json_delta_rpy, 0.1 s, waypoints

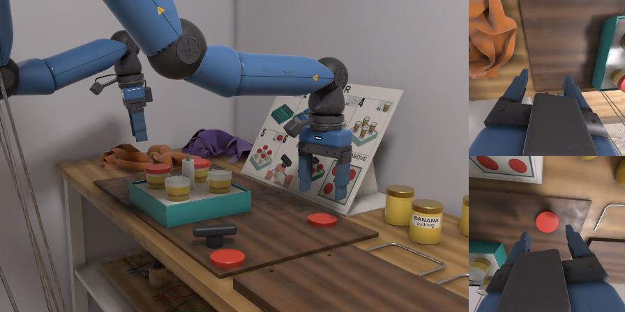R 605 -230 82, -1 0 -100, 27 -96 -1, 73. L 417 267 132, 12 -4 -99, -26 -96 0, 73. Base. Camera -97 -1034 393, 51 83 -23, 85 -52 0

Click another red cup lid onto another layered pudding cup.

{"right": {"position": {"x": 2.0, "y": -0.9, "z": -14.5}, "rotation": {"roll": -0.2, "pitch": -0.5, "yaw": 0.0}, "grip": 0.79}, "left": {"position": {"x": -0.6, "y": 0.7, "z": 0.6}, "rotation": {"roll": 0.2, "pitch": 0.0, "yaw": 0.1}}, "base": {"forward": 0.2, "left": 0.2, "turn_left": 0.0}}
